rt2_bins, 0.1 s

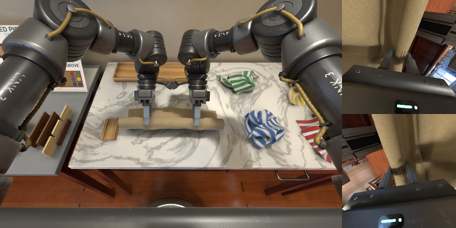R 445 -93 901, -67 0 -74, 74 -1 -67, 35. L 448 88 899, -68 1 -73, -73 0 68, 35. Base. Head 0 54. Camera 123 0 1397, 58 0 -81, 0 -100 0

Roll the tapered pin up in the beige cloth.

0 128 127 129 128 128 128 187 128 127 129 128 128 128 188 128 128 128 128 128
